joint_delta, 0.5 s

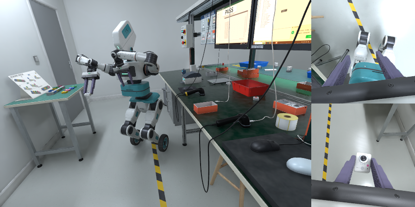R joints 126 38 -109 115 -98 60 -117, 535 -86 921, 61 22 -76, 33 -94 0, 44. L joints 113 27 -80 115 130 -103 112, 267 91 919, -21 9 -97, 29 -95 -15, 74. Torso joints 176. Base. Camera 1316 909 1207, -82 -45 -35, -44 89 -10

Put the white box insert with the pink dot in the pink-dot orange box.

R500499500501498501503490 L500501501502500500501500 B403494575
